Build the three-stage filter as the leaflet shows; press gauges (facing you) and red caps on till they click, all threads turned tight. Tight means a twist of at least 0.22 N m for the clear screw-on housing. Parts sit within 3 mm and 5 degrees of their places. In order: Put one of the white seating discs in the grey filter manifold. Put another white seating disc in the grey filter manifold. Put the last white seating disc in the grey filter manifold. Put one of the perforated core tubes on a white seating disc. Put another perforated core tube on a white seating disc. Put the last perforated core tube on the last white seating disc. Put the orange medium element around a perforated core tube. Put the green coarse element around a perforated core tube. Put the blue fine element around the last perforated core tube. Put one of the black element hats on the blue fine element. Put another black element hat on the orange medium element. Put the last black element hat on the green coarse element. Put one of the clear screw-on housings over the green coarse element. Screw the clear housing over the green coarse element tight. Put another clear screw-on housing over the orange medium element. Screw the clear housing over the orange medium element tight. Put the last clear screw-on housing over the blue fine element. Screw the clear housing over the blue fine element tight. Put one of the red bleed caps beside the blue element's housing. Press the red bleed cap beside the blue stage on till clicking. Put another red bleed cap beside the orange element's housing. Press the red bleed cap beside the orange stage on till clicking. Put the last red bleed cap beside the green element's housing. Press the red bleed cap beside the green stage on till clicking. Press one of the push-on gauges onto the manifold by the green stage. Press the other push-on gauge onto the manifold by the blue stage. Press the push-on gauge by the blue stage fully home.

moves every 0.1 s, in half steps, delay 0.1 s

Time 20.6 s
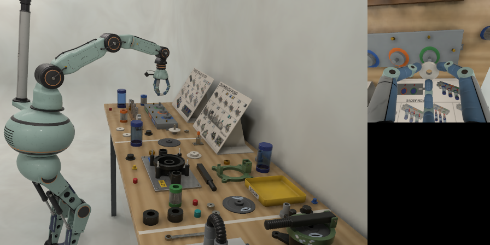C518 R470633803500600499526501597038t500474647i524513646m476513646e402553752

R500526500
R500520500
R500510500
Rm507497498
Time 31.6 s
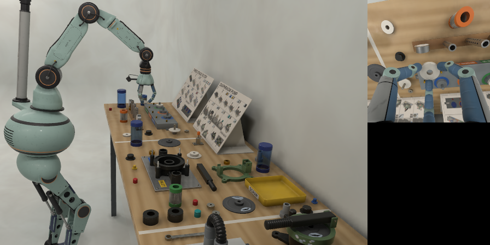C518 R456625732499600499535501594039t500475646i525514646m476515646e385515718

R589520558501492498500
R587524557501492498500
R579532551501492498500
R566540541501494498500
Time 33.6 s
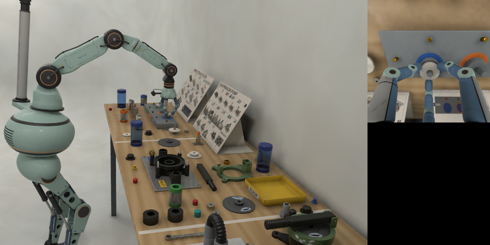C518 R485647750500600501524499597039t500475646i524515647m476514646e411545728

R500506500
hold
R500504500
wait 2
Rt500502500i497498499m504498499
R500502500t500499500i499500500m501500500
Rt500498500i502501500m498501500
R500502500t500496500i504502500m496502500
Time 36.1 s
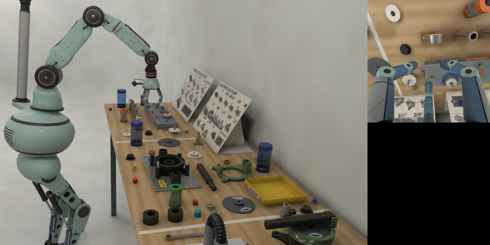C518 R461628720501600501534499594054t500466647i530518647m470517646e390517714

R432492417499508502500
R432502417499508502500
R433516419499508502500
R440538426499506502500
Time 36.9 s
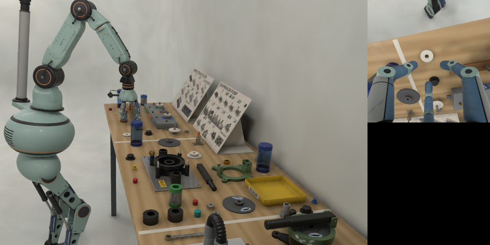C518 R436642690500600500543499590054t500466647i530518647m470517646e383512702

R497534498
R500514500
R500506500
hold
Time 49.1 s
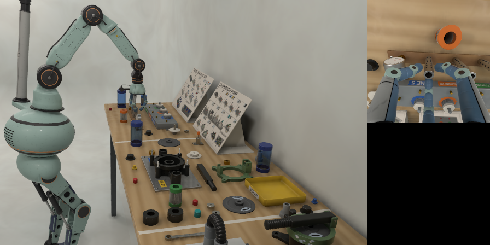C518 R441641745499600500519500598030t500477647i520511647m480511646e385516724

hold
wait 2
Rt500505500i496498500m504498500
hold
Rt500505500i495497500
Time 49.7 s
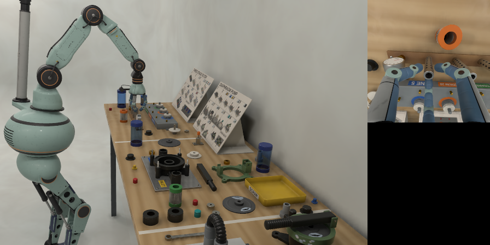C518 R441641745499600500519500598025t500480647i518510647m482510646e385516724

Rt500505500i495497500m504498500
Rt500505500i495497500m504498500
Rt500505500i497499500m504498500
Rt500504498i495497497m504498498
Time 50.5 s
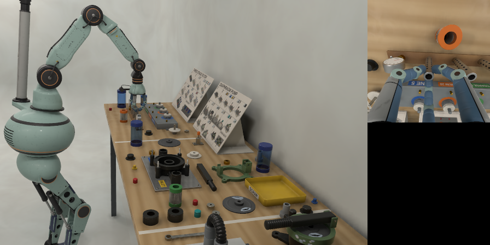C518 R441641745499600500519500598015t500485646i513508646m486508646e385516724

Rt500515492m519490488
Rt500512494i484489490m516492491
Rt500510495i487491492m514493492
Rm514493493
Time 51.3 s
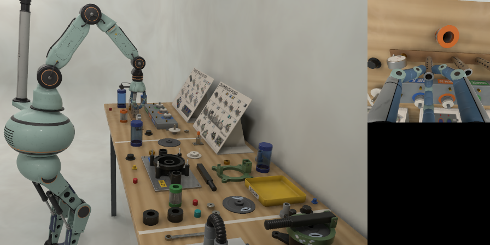C518 R442634744500600500519500598015t500485646i513508646m486508646e381514723

R557430510
R578442512500504500500i486490492m515493492
R589456514t500513493i484489490m517492490
R594466514500502500500t500514493i482488489m519491489
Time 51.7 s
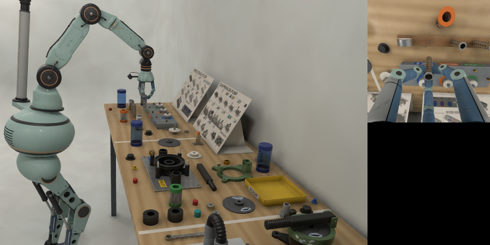C518 R458621747499600500522500598015t500485646i513508646m486508646e386516723

R598472515498502499500t500515492i481488488m520490488
R598480515500504497500m519490488
R591492512
R575510510501502498500
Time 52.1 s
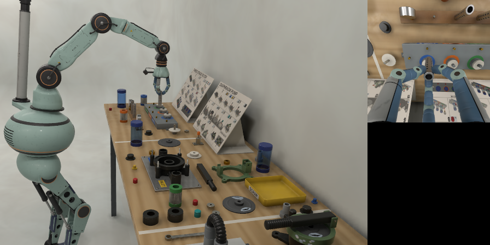C518 R478616750500600500524500597015t500485646i513508646m486508646e399528725

R551524508
R525530503
R506526502
R500520500
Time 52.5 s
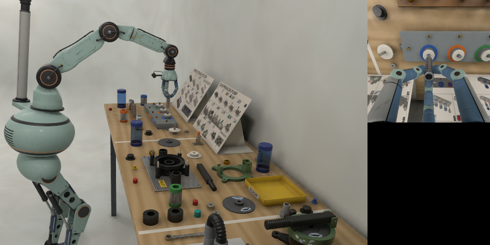C518 R485622751500600500524500597015t500485646i513508646m486508646e405536726

R500512500
R500506500
hold
hold
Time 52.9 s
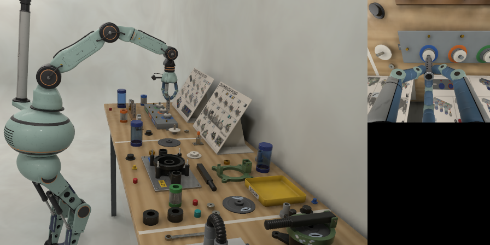C518 R485624751500600500524500597015t500485646i513508646m486508646e406536726

R500500500
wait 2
R498510499500500503500
R498520499
R500524500499500502500
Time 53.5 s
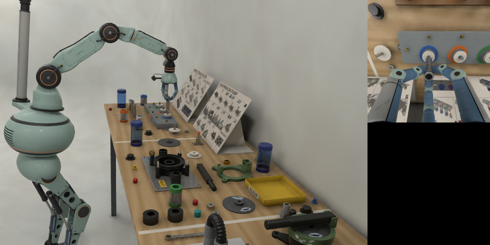C518 R485626751499600500524500597015t500485646i513508646m486508646e406537726

R500522500
R500516500
R500510500
R500506500
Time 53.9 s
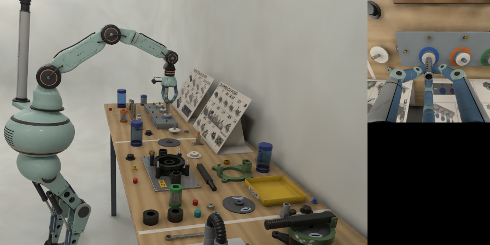C518 R485629751499600500524501597015t500485646i513508646m486508645e407539727

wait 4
R500502500t500508496i490493494m510495495
Rt500499500i499500500m501500500
R500500500t500498500i502501500m498501500
Rt500496500i504502500m497502500
Rt500494500i506503500m495503500
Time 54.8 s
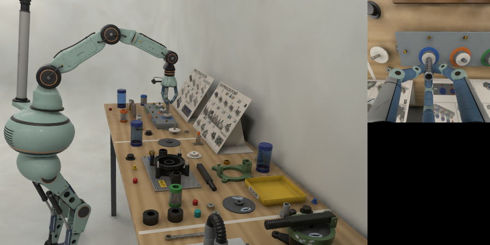C518 R485629751499600500524501597020t500482646i515509646m484509646e407538727

Rt500494500m495503500
Rt500496500m497502501
hold
R500496500
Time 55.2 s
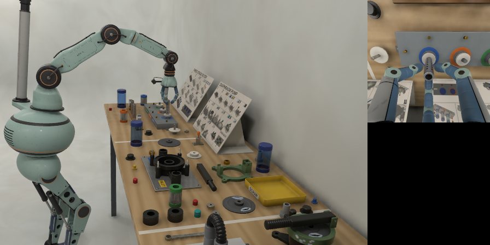C518 R485629750499600500524501597030t500477646i520511647m480512646e407538727

R500474500
R492452501
R460446510500502500500
R425456522
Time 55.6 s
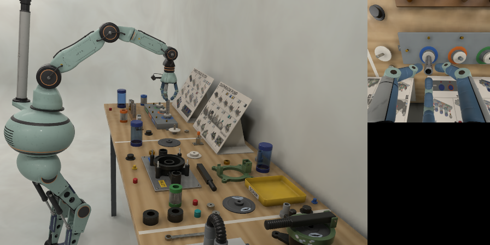C518 R482621751499600500525500597031t500477646i520512647m480512647e403533726

R405474527
R397492529
R397502529500502500500
R397506529
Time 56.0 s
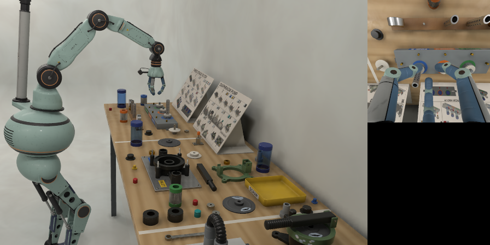C518 R460618758500600500525500597031t500477646i520512647m480512647e388519727

R397514529
R403522528499502502500
R419536522
R440548518
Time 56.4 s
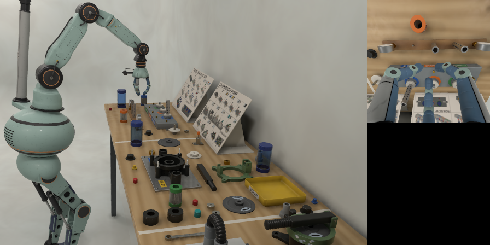C518 R439623763500600499527500596031t500477646i520512647m480512647e377513728

R468542509502500501500
R490526503
R498514499
hold
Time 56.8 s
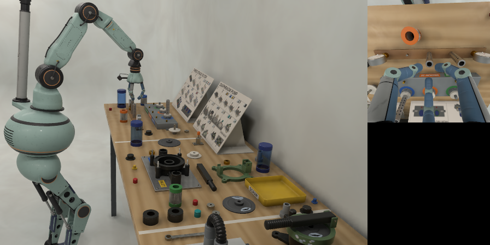C518 R435630765500600500527500596031t500477646i520512647m480512647e377513729

hold
R502500501
hold
hold
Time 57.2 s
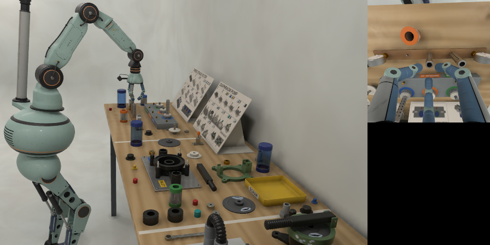C518 R435630765500600500527500596031t500477646i520512647m480512647e377513729

hold
R499518502
R499536502
R499544502
R500542500
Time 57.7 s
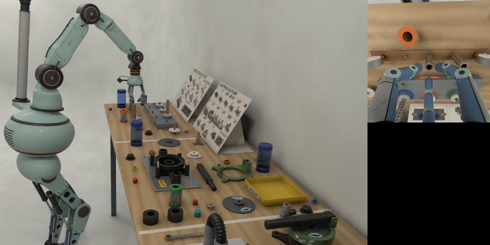C518 R435635765500600500527500596031t500477646i520512647m480512647e380516731

R498532499
R498518499
R500508500
hold
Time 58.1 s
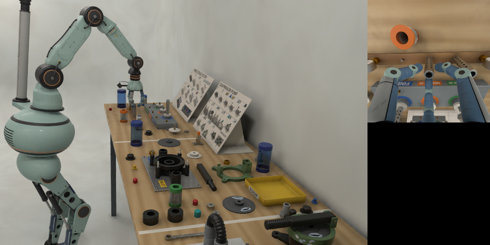C518 R435641765500600500527500596031t500477646i520512647m480512647e382518733

hold
R500500500
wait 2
Rt500504500i496497500m504498500
hold
Rt500504500i495497500m504497500
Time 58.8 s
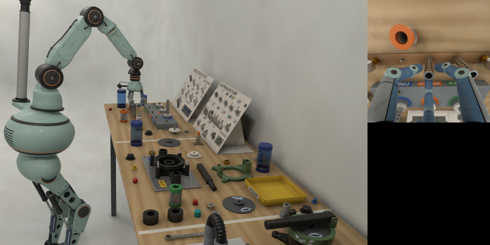C518 R435641765500600500527500596025t500479646i518510647m482510647e382518733

Rt500504500i495498500m505497500
Rt500504500i495498500
Rt500504501i495497500m505497500
Rt500502499i495497498m505497498
Rt500508496i488493493m512493493
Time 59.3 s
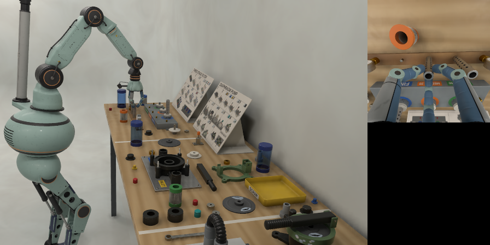C518 R435641765500600500527500596018t500483647i514508648m485508648e382518733

Rt500514492i481489487m519489487
Rt500516491i480489486m520489486
Ri481490488m519489488
Rt500515492
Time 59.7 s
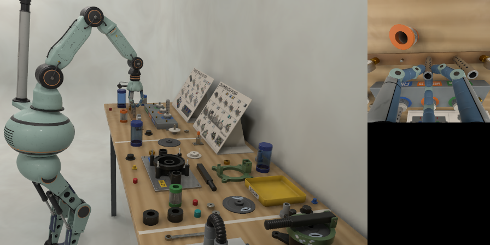C518 R435641765500600500527500596015t500483646i513507646m487508646e382518733

Rm518489489
hold
hold
R500476500
R504450501
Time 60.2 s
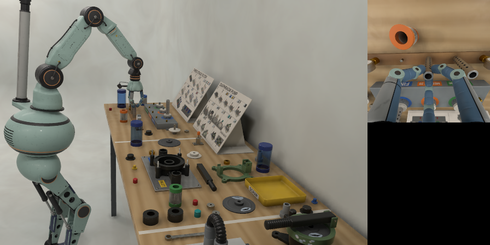C518 R435641765500600500527500596015t500484646i513507646m487508646e381517732

R522432507
R545428513m517488489
R567436520
R582450523500498500500
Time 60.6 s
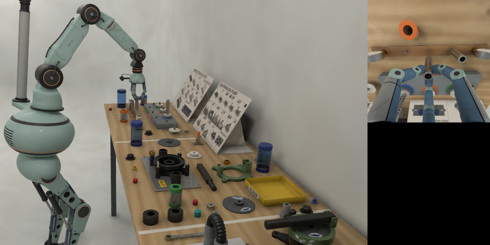C518 R440628766500600500527500596015t500484646i513507646m487508646e379515730

R590460526
R590468526500498500500
R594476527
R593486526
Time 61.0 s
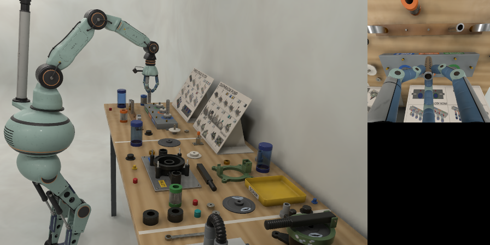C518 R459618772499600500525500597015t500484646i513507646m487507646e389522733

R582502523
R564518517501498498500
R537528510
R512528504
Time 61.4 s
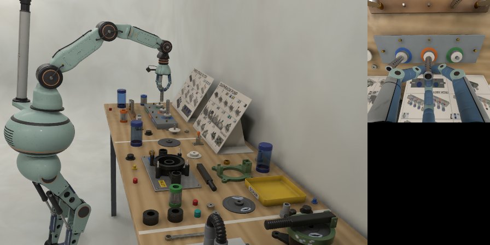C518 R477619777499600500524500597015t500484646i513507646m487507646e402539738

R502522501
R500516500
R500510500
R500506500
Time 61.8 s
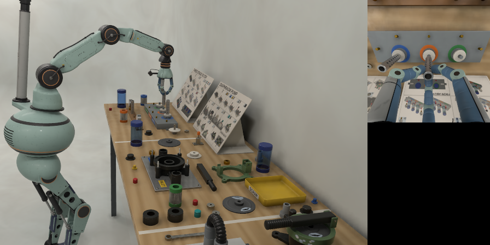C518 R478623777500600500524500597015t500484646i513507646m487507646e403540738

hold
hold
hold
R499510502498500499500
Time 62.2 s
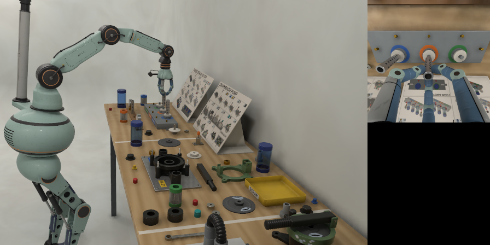C518 R478624777500600500524500597015t500484646i513507646m487507646e403540738

R498520503497500500500
R498524503
R500522500
R500516500
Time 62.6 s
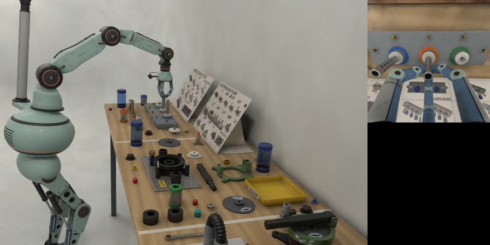C518 R478628777500600499524501597015t500484646i513507646m487507646e404541739

R500510500i480491488m517488489
R500506500
R500506500
hold
hold
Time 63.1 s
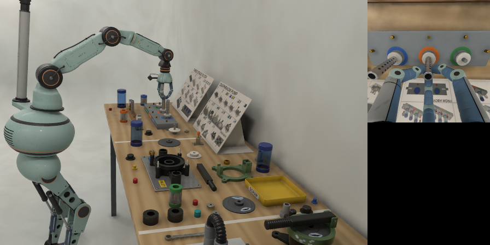C518 R478629777500600499524501597016t500483646i513507646m486507646e404542739

hold
R500504500t500507497i490495495m509494495
R500502500t500501500i499500500m501500500
Rt500498500i502501500m498501500
R500502500t500496500i503502500m497502500
Rt500496500i503502500m496502500
Rt500497500i503502500
Ri504502500m497502500
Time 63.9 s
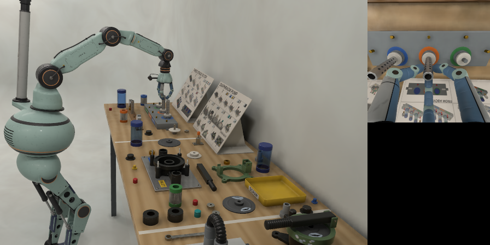C518 R478630777500600499524501597023t500479646i516509647m483510646e404542739

Rt500499500i503502500
R500496500m498501500
R500476500t500499500
R494456501500496500500
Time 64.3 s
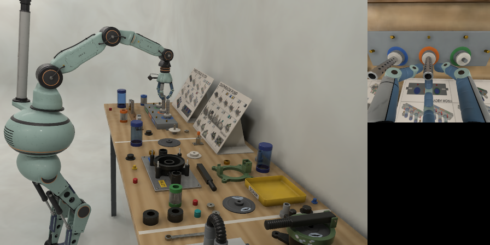C518 R478629777500600499524501597029t500478646i520511647m481511646e404542739

R469448505500484500500
R443456510500472500500
R423470513500466500500
R416486513500466500500
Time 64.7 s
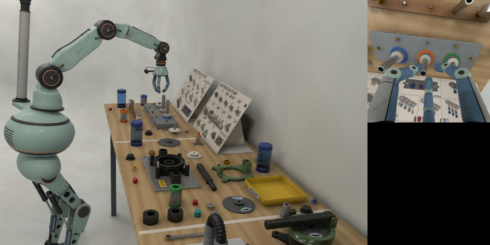C518 R467619779500600499506501600030t500477646i520511647m480511646e395530738

R413498513502466501500
R412504515500466503500
R412506515499464502500
R412510515499464502500
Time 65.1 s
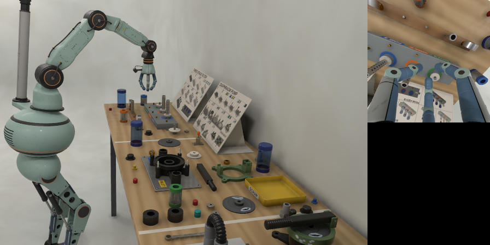C518 R448619782501600500480500598030t500477646i520511647m480511646e383520737

R413518513500466503500
R422528512502468501500
R443538510500472500500
R465544507499478502500
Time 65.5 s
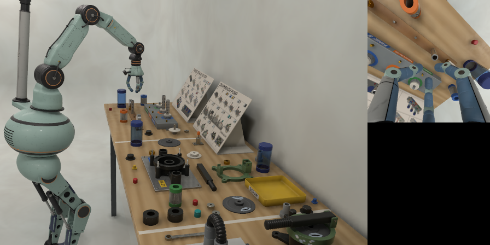C518 R431625785501600500457500590030t500477646i520511647m480511646e376516737

R485536504500488503500
R496520499
R500508500
R500504500
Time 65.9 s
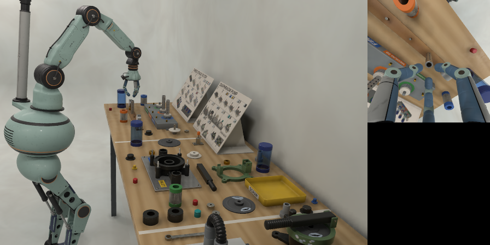C518 R429630786500600500453500588030t500477646i520511647m480511646e377517738

hold
hold
hold
R500518500
R500536500
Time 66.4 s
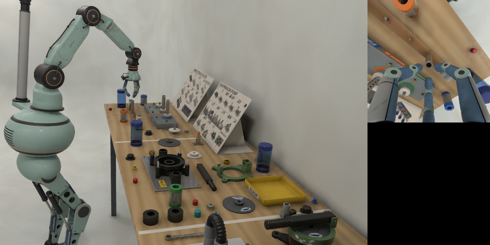C518 R429630786500600500453500588030t500477646i520511647m480511646e377517738

R500544500
R498542499
R500530500
R500518500
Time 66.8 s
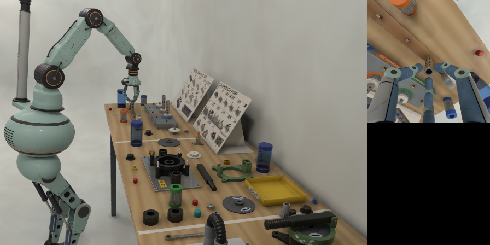C518 R429640785499600500453500588030t500477646i520511647m480511646e380521742

R500508500
R500504500
hold
hold
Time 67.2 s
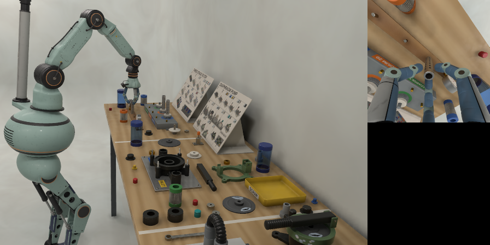C518 R429642785500600500453500588030t500477646i520511647m480511646e381522742

hold
Rt500504500i496498500m504498500
hold
Ri495498500m504498500
Rt500504500i495497500m504498500
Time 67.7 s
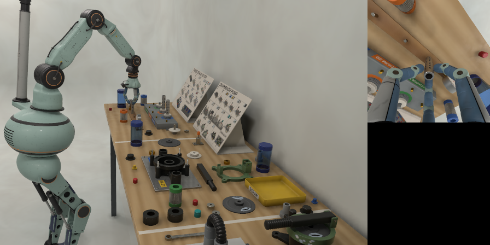C518 R429642786500600500453500588022t500481646i516509647m483509647e381521742

Rt500504501i495497500m504498500
Ri495497500m504498500
Rt500502499i496498498m504498498
Rt500508495i488493493m511493493
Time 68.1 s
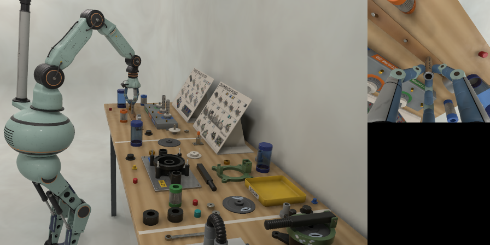C518 R429641786500600500453500588018t500483647i514508648m485509647e381521742

Rt500514492i481489487m518489488
Rt500515492i480488487m520489488
hold
Rm519490489
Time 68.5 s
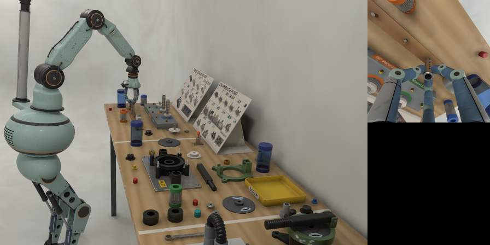C518 R429642786500600500453500588015t500484646i512507646m486507646e381522742

Ri481489488
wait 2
R500474500500502500500
R504448501500506500500
R521432508500518500500
